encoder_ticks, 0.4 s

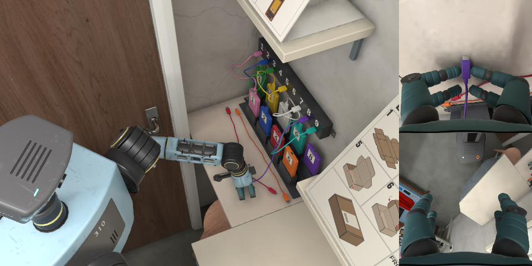R joints 150 29 -103 96 144 -103 -23, 331 -81 565, 0 0 -100, 0 100 0, 112, tips 19 -66 131, 19 66 131, -19 66 131, -19 -66 131. L joints -39 21 34 109 33 -70 -78, 249 514 1, 20 15 -97, -56 83 1, 12, tips 18 15 109, 19 -14 109, -19 -14 109, -19 14 109. Torso joints 850. Base. Camera 502 -124 1240, -34 50 -80, 87 49 -6
3757,2377,881,3137,3684,876,1789,112,19,-66,131,19,66,131,-19,66,131,-19,-66,131,1609,2293,2437,3284,2419,1252,1164,12,18,15,109,19,-14,109,-19,-14,109,-19,14,109,850,0,0,2048

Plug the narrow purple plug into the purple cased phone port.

3757,2377,881,3137,3684,876,1789,112,19,-66,131,19,66,131,-19,66,131,-19,-66,131,1609,2293,2437,3284,2419,1251,1164,12,19,14,109,19,-14,109,-19,-6,109,-19,6,109,850,0,0,2048
